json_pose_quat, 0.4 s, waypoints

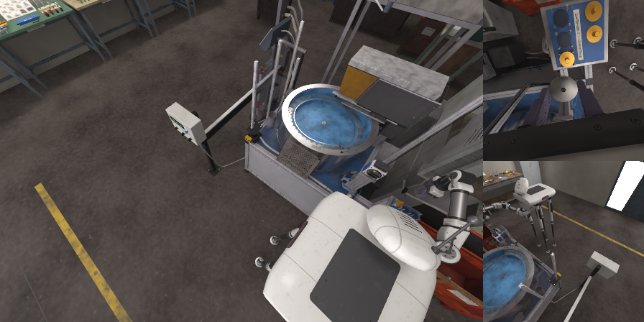R 728 -218 227, 0 -1 -100, -99 -10 0, 44. Base. Camera -214 325 1235, 34 33 -88, 68 -73 -1
{"arm": {"position": [0.728, -0.218, 0.227], "rotation": [0.003, 0.743, -0.669, 0.003], "gripper": 0.044}, "base": [0.000, 0.000, 0.000]}

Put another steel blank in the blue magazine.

{"arm": {"position": [0.719, -0.282, 0.148], "rotation": [0.006, 0.724, -0.690, 0.000], "gripper": 0.034}}
